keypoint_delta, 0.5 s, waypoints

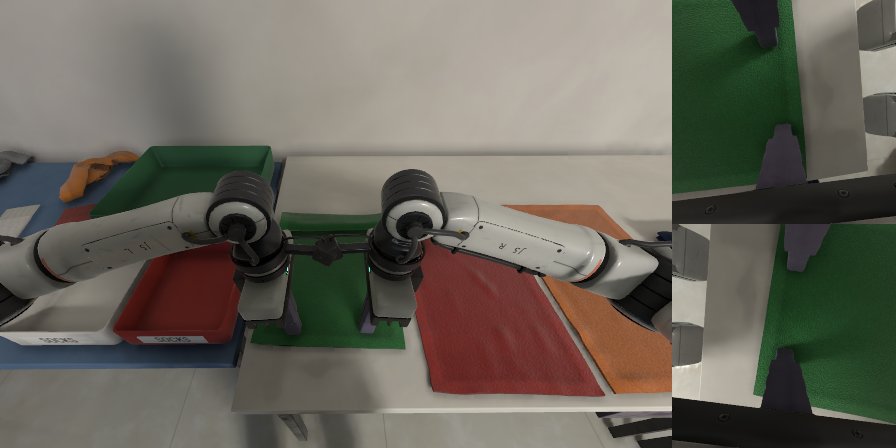R 53 449 198, -10 99 -7, 0 7 100, 0. L -73 449 196, 10 99 -6, 1 -7 -100, 0. Base. Head 0 46. Camera 1286, 0 72 70, 100 0 0

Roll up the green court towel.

R503502470501499500501500500 L502501469500499494500500503 E500500
